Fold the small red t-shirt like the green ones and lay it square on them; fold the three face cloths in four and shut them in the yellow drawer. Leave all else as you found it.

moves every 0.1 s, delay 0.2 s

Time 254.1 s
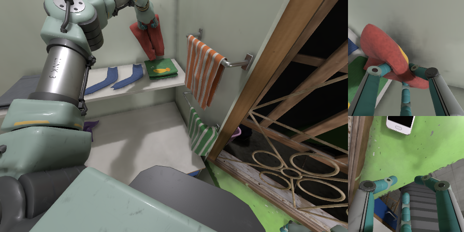C548 R604662237500600500434500425044t500470646i526515646m474515647e640561194 L463533451494556583482418554021t500512648i519488646m481488647e441514338 E522548

L499508498
L499504498
hold
hold
hold
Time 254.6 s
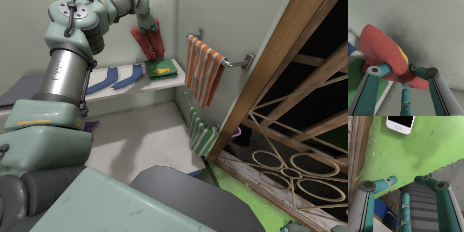C548 R604662237500600500434500425044t500470646i526515646m474515647e640561194 L463537453494555584482417553021t500512648i519488646m481488647e439517339 E522548

hold
hold
L499499497
hold
L499498497
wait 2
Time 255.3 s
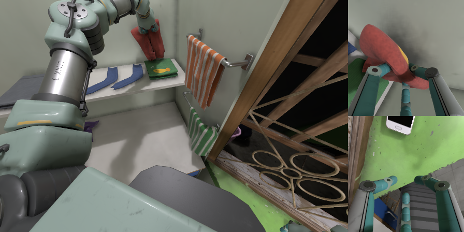C548 R604662237500600500434500425044t500470646i526515646m474515647e640561194 L463538453494555584482417553021t500512648i519488646m481488647e439517339 E522548

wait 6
L499500497
L500502495
L502504493
L505506490499500500500
L506508488
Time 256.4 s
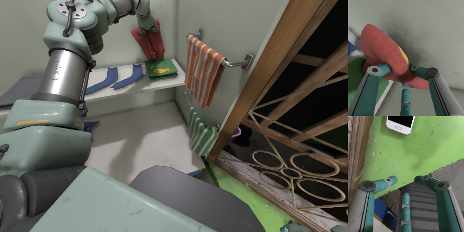C548 R604662237500600500434500425044t500470646i526515646m474515647e640561194 L463538452494555584482417553021t500512648i519488646m481488647e439517339 E522548

L508509487498500499500
L509509486498500499500e499496499
L510508486497500499500
L510508486497499500500
L510507486497499500500
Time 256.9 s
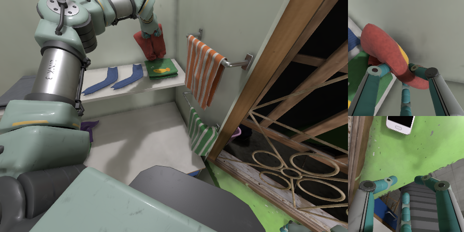C548 R604662237500600500434500425044t500470646i526515646m474515647e640561194 L467542448495556582481418555021t500512648i519489646m481488647e436515338 E522548

L510507485
L509507485498500500500
L508508485498499500500
L507509486497499500500
L508509486
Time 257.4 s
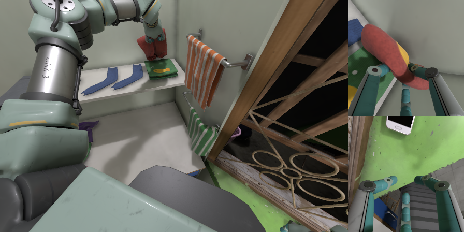C548 R604662237500600500434500425044t500470646i526515646m474515647e640561194 L472546442494559580481420558021t500511648i519489646m481488647e435513337 E522548

L508510487498500499500e499506503
L508509487e498507503
L506509488498499500500
L505507489
L504505491
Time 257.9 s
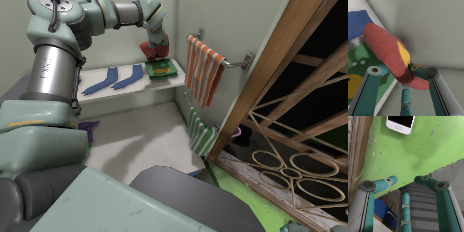C548 R604662237500600500434500425044t500470646i526515646m474515647e640561194 L476551436493562578480423560021t500511648i519489646m481488647e434513337 E522548

L502503493
hold
hold
hold
L499499499
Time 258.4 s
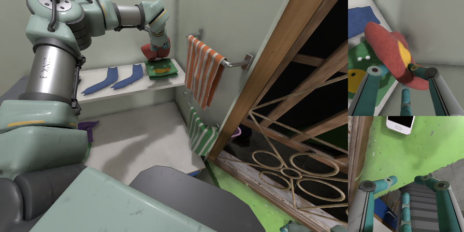C548 R604662237500600500434500425044t500470646i526515646m474515647e640561194 L478554433492563577480423561021t500511648i519489646m481488647e433513336 E522548

hold
hold
L499499499
hold
L499499499
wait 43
L500501497
L501504494
L502507491501500500500
L503509489
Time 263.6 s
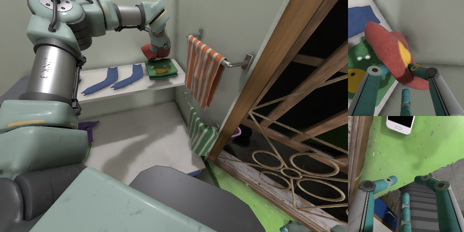C548 R604662237500600500434500425044t500470646i526515646m474515647e640561194 L479554433492563577480423561021t500511647i519489646m481488647e434513336 E522548

L504510488501499501500
L505510488501499501500
L505510488
L505511488501500501500
L504511488501500501500
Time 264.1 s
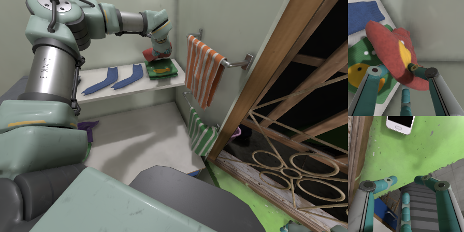C548 R604662237500600500434500425044t500470646i526515646m474515647e640561194 L481559429491562578480422559021t500511647i519489646m481488647e433513336 E522548

L504511488502499501500
L504511489
L504511488502499501500
L504511488502500501500
L504511488502500501500
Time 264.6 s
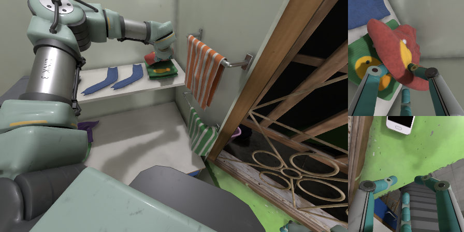C548 R604662237500600500434500425044t500470646i526515646m474515647e640561194 L483565424489560579481420557021t500511647i519489646m481489647e433514337 E522548

L504511489502499501500
L504511489503499501500
L504512489503499501500
L503513489503500501500
L502511491503500501500
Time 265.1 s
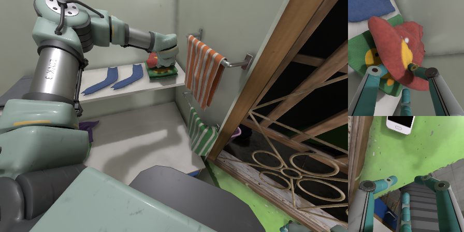C548 R604662237500600500434500425044t500470646i526515646m474515647e640561194 L486570419488556582482418554021t500511647i519489646m481489647e434515337 E522548

L502509492503500501500
L501507494
L500505495
L499503497
Li499499501
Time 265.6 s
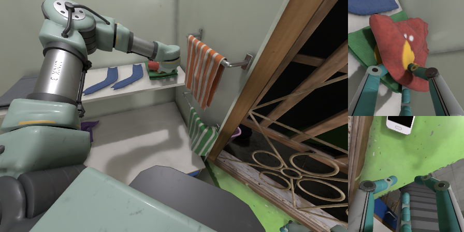C548 R604662238500600500434500425044t500470646i526515646m474515647e640561194 L487575416487553584483415551021t500511648i519490646m481489647e436516338 E522548

L499500500501500500500i498499501
Li498498502
Li498498501
hold
Li499498499
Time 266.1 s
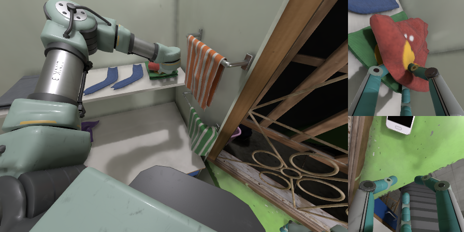C548 R604662238500600500434500425044t500470646i526515646m474515647e640561195 L488576416486552584483415550020t500511648i518490648m481489647e436517339 E522548

L498499499i500499498
Li502498498
Li503499498
Li503500499
Lt500503499i503501500
Lt500507498i502501502
Lt500510501i498503502
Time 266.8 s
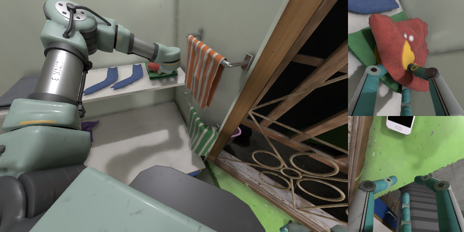C548 R604662238500600500434500425044t500470646i526515646m474515647e640561194 L487576416487552584483415550021t500511647i519489645m481489647e436517339 E522548

Lt500519505i494503501
Lt500519504i493502501
Lt500520503i497499500
Lt500520502i501498500
Lt500520500i505495499
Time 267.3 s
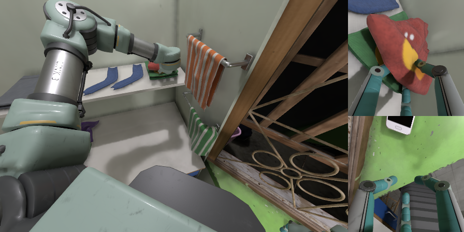C548 R604662238500600500434500425044t500470646i526515646m474515647e640561194 L487576416487552584483415550032t500533651i516492647m481489647e436517339 E522548

Lt500520499
Lt500519498i504494499
Lt500519497i504494500
Lt500516496
Li502496502
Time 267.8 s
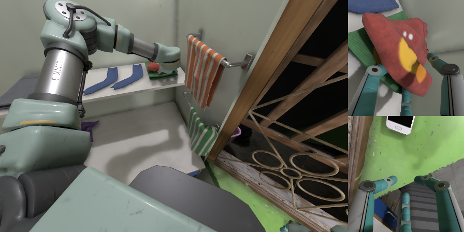C548 R604662238500600500434500425044t500470646i526515646m474515647e640561195 L487575416487552584483415550055t500563651i519489646m481489647e436517339 E522548

Li499499502
Lt500502499i495502501
L499500499i494504501
L499500498i494505501
L500499497i496505500
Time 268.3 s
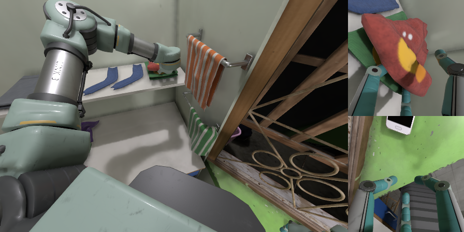C548 R604662238500600500434500425044t500470646i526515646m474515647e640561195 L487576416486552584483415550063t500576647i518488647m481489647e436517339 E522548

L500499496i499503499
L500498495i502499498
L500499494i504497499
Li505495500e504498500
L499499496i506493500
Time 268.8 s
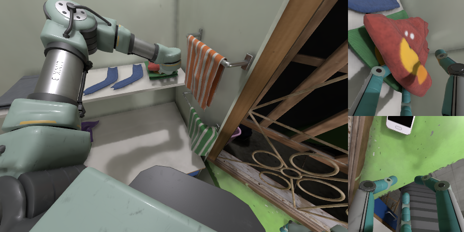C548 R604662238500600500434500425044t500470646i526515646m474515647e640561194 L488576415487552584483415550060t500576647i515493646m481489647e436516339 E522548

L499499497i506491501
L499500497i505490501
Li504491502
Li501493503
Li496497502
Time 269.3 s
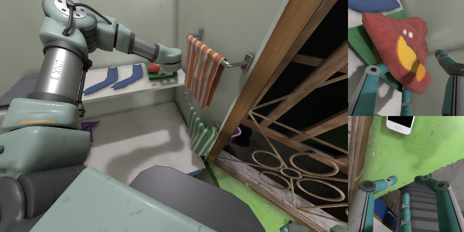C548 R604662238500600500434500425044t500470646i526515646m474515647e640561195 L488576413487552584483415550065t500576647i521488646m481489647e437515338 E522548

Li493501501
Li493503500
Li493506499
Li496506498
Li501504498
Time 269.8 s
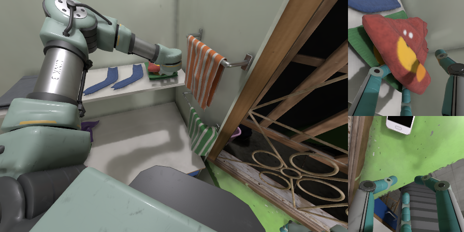C548 R604662238500600500434500425044t500470646i526515646m474515647e640561195 L488576413486552584483415550062t500576647i515489648m481489647e437515338 E522548

Li504499499
L498498498i505497500
L497498498i506494501
L497498499i508492502
Li508491502
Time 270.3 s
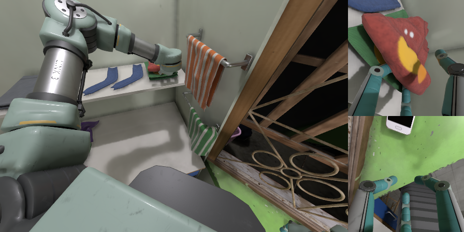C548 R604662238500600500434500425044t500470646i526515646m474515647e640561195 L488576413487552584483415550061t500576647i516492646m481489647e437515338 E522548

Li507491502
Li505492502
Li501495502
Li496498502
Li493501501
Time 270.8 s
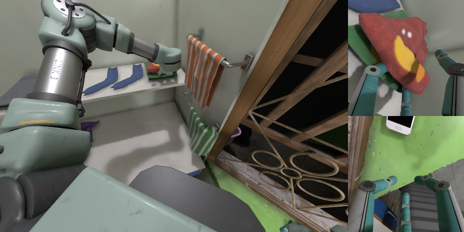C548 R604662238500600500434500425044t500470646i526515646m474515647e640561195 L488575413487552584483415550066t500576647i522486647m481489647e437515338 E522548

Li492503500
Li491506497
L499499499i494506496
L500499497i500503498
L500498494499501499500i504499500
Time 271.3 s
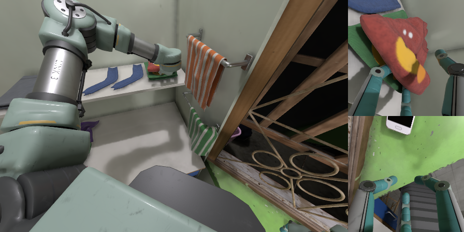C548 R604662238500600500434500425044t500470646i526515646m474515647e640561195 L488576413486552584483415550060t500576647i514490647m481489647e437515338 E522548

L500498492498501499500i505497501
L500499491498501499500i507495502
L500499491i508493502
L500500492499500499500i508493502
L500500494499500499500i507492501
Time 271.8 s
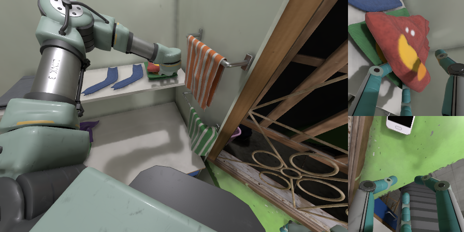C548 R604662238500600500434500425044t500470646i526515646m474515647e640561195 L489576411488554583483416552062t500576647i517491646m481489647e436515338 E522548

L500500496i504492501
Li500493501
Li495494501
Li491497500
Li490499500
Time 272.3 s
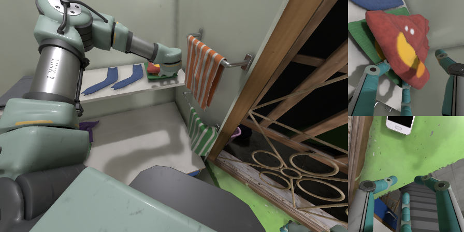C548 R604662238500600500434500425044t500470646i526515646m474515647e640561195 L489576409488555583482417552066t500576647i522487647m481489647e436514337 E522548

Li491502499
Li494505499
Li500506499
Li506505499
Li507500500
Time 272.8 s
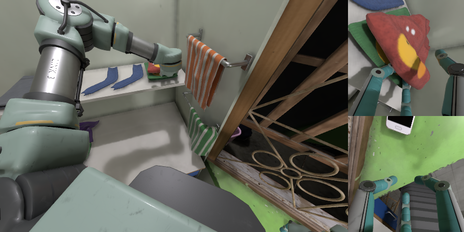C548 R604662238500600500434500425044t500470646i526515646m474515647e640561195 L489576409488555583482417553060t500576647i511488647m481489647e436514338 E522548

hold
Li504495501
Li505493502
Li505491502
Li505490502
Li504491502
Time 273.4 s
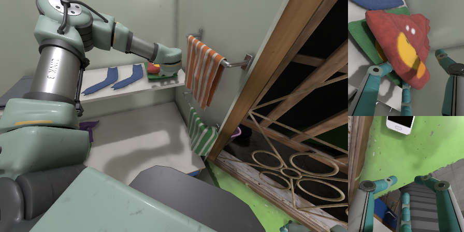C548 R604662238500600500434500425044t500470646i526515646m474515647e640561195 L489576409488555583482417553062t500576647i518491646m481489647e436514338 E522548

Li502492502
Li501495502
Li499499502
Li497502501
L498500499i496505499
L498498500499500499500i496507497
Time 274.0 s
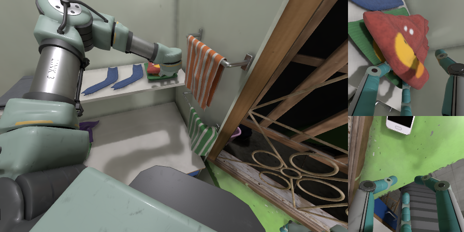C548 R604662238500600500434500425044t500470646i526515646m474515647e640561195 L489576409488555583482417553065t500576647i520486648m481489647e436514338 E522548

L498496500i498506497
L498494499499500499500i500501499
L498495498i502498500
L499496499i502496501
hold
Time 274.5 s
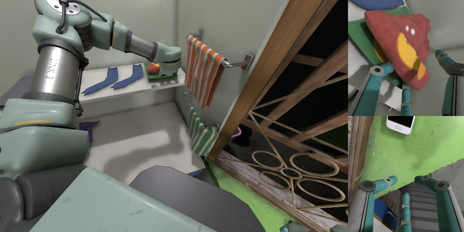C548 R604662238500600500434500425044t500470646i526515646m474515647e640561194 L489575409489556582482418554061t500576647i516493646m481489647e435514337 E522548

hold
hold
hold
hold
L499499494499501499500
L500499488
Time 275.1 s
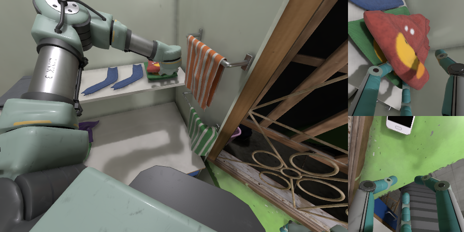C548 R604662238500600500434500425044t500470646i526515646m474515647e640561195 L489575409489556582482418554063t500576647i518490647m481489647e435514337 E522548

L502498481499501499500
L503498477499501498500
L503498477498502498500
L502499480
L501499485499501499500
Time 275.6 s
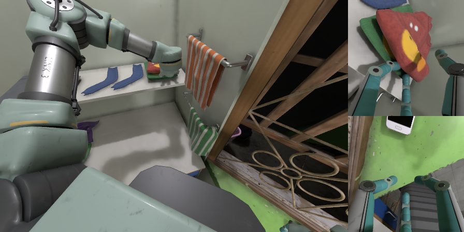C548 R604662238500600500434500425044t500470646i526515646m474515647e640561195 L491574402491558581481419555063t500576647i518490647m481489647e434512336 E522548

L501499490
L500499494
hold
hold
hold
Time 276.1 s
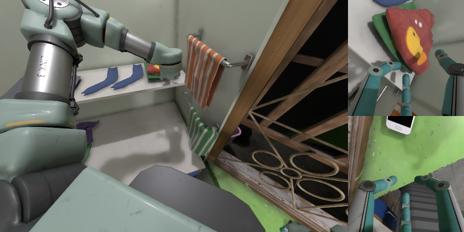C548 R604662238500600500434500425044t500470646i526515646m474515647e640561195 L492575397493559581481420557063t500576647i518490647m481489647e433511335 E522548

L495491499498501499500t500481500i512494500m489494500e495496497
L492483498496501498500t500477500e487492493
L487473498495502496500t500479500e478490489
L485468497494502495500t500485499
L482466500493502495500t500489500
L481467503492502495500t500488500
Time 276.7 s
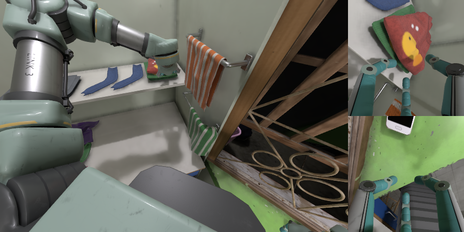C548 R604662238500600500434500425044t500470646i526515646m474515647e640561195 L489569397496563578480423561063t500554647i528484647m471484647e429508333 E522548

L479471509494502496500t500488500
L478473513496502497500t500495500i499500500m501500500
L476476517497502497500t500495499i492504498m508504498
L475478520497502497500t500497500i500499500m500499500
L474479522497501497500t500494499i495503498m505503498
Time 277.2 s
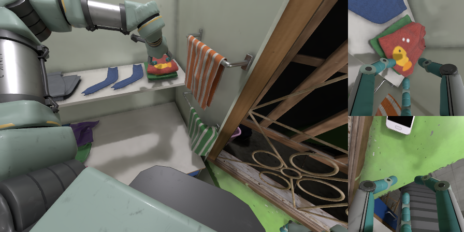C548 R604662238500600500434500425044t500470646i526515646m474515647e640561195 L481555400503570572477431568055t500539647i529484647m471483647e417506328 E522548

L473480522497501498500t500497500i504498501m496498501
L473479522497501497500
L475480522497502497500
L477482520
L480485517498501498500
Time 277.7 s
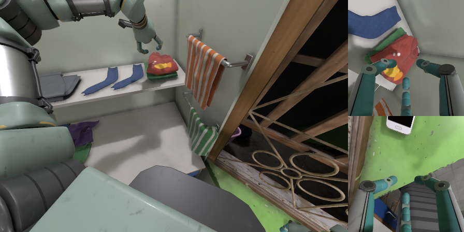C548 R604662238500600500434500425044t500470646i526515646m474515647e640561195 L470546410508573568476436572050t500534646i528484646m472484647e411508325 E522548

L485488512
L489491508
L494494503
L497496500500500500500
hold
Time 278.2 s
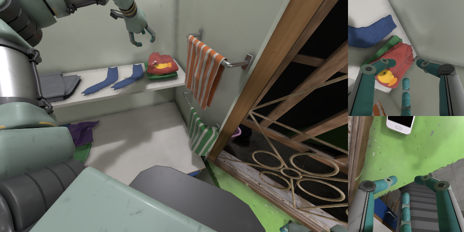C548 R604662238500600500434500425044t500470646i526515646m474515647e640561195 L463541417511575566475438574052t500534646i529483647m471483647e410509326 E522548

hold
L499499499
hold
hold
L499500499
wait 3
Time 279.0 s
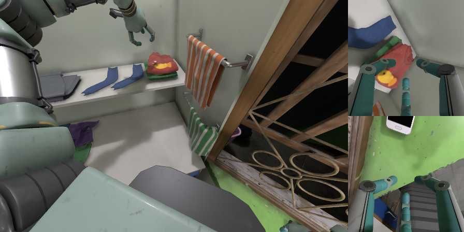C548 R604662238500600500434500425044t500470646i526515646m474515647e640561195 L462541417511575566475438575052t500534646i529483647m471483647e410509326 E522548

L501501502t500504500i504497500m496498500
L503502506500500502500t500512500i511494500m489494500
L505505511500500503500i510494500
L507506514500500504500
L507508516500499505500
L507507516501499505500
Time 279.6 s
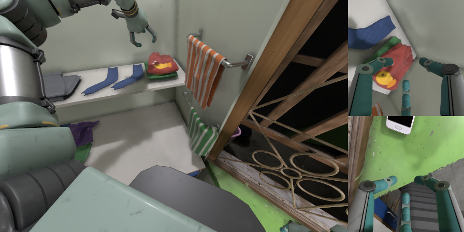C548 R604662238500600500434500425044t500470646i526515646m474515647e640561195 L463542419509575565476438575069t500543646i537479647m463479647e413509327 E522548

L507507516501499505500
L507507515501500505500
L507507515500500505500
L506507515500499505500
L507507516501499505500
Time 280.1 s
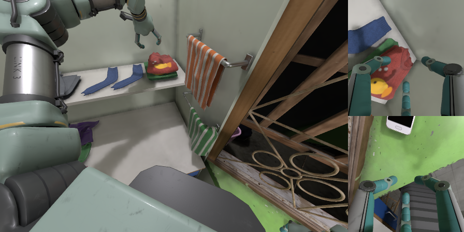C548 R604662238500600500434500425044t500470646i526515646m474515647e640561195 L467546427503575566480436574075t500546646i539477647m460477647e423510332 E522548

L507508516501499505500
L507507516501500505500
L507507516501500505500
L506507515501499505500
L506508515500499504500
